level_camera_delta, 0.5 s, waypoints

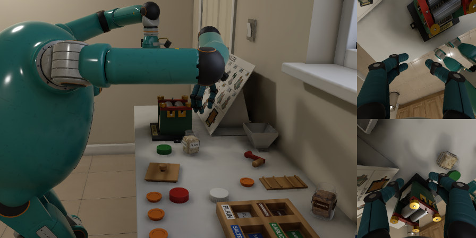R 96 331 1137, -2 100 1, -61 0 -79, 51, tips 0 -35 146, 12 33 147, -12 33 147. L -102 258 1347, 2 100 -2, -43 -1 -90, 35, tips 0 27 145, 12 -24 146, -12 -26 146. Base. Camera 1284, 1 32 95, 100 -2 0

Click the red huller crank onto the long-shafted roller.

R595547406500414498548t500477500i500525500m500524500 L468465555501487502501t500500500i500498500m500499500 B500500500
